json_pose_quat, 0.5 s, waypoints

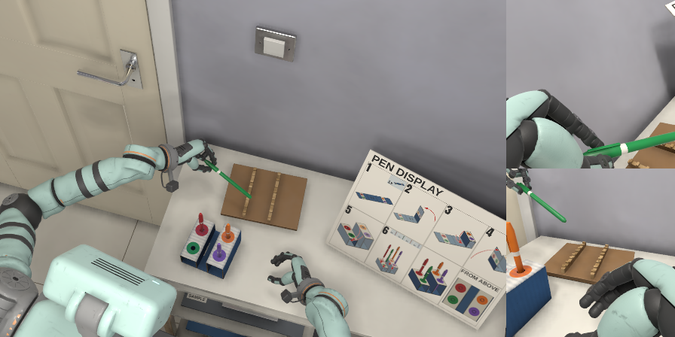R 427 -178 89, -9 70 -71, 99 13 0, 27, tips 12 19 105, 18 59 105, 3 59 105. L 582 51 179, 16 -49 -86, -92 25 -31, 1, tips 13 -28 104, 13 -47 106, 5 -37 56. Base. Camera -126 -296 1678, 44 15 -89, 38 -92 3
{"right": {"position": [0.427, -0.178, 0.089], "rotation": [0.287, -0.608, -0.695, -0.254], "gripper": 0.027, "thumb": [0.012, 0.019, 0.105], "index": [0.018, 0.059, 0.105], "middle": [0.003, 0.059, 0.105]}, "left": {"position": [0.582, 0.051, 0.179], "rotation": [0.078, 0.557, -0.786, 0.255], "gripper": 0.001, "thumb": [0.013, -0.028, 0.104], "index": [0.013, -0.047, 0.106], "middle": [0.005, -0.037, 0.056]}, "base": [0.000, 0.000, 0.000]}

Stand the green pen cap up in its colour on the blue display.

{"right": {"thumb": [0.013, 0.019, 0.105], "index": [0.018, 0.059, 0.106]}, "left": {"position": [0.494, 0.088, 0.249], "rotation": [-0.096, 0.341, -0.916, 0.187], "gripper": 0.000, "thumb": [0.014, -0.034, 0.103], "index": [0.014, -0.040, 0.104], "middle": [0.005, -0.037, 0.057]}}
